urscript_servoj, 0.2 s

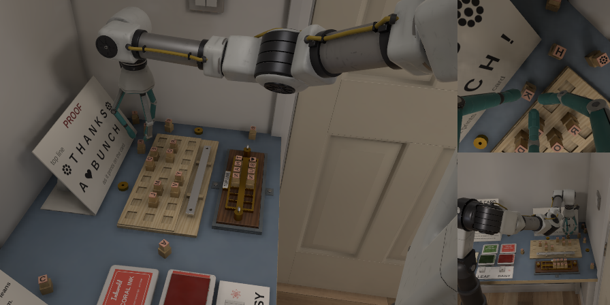R joints 53 23 -42 51 45 -90 162, 693 -337 60, -1 0 -100, -85 -53 1, 23, tips 0 -27 199, 12 7 199, -12 7 199. Torso joints 488. Base. Camera 117 277 691, 35 -68 -64, -87 -49 5
servoj([0.9313, 0.4001, -0.7414, 0.8929, 0.7895, -1.5699, 2.8243])
rq_move(221)
set_thumb([0.000, -0.027, 0.199])
set_index([0.012, 0.007, 0.199])
set_middle([-0.012, 0.007, 0.199])
set_torso([0.488])
set_base([0.000, 0.000, 0.0000])

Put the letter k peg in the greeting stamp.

servoj([0.9238, 0.4022, -0.7420, 0.9009, 0.7841, -1.5597, 2.8247])
set_index([0.011, 0.007, 0.200])
set_middle([-0.012, 0.007, 0.200])
set_base([0.000, 0.000, 0.0003])
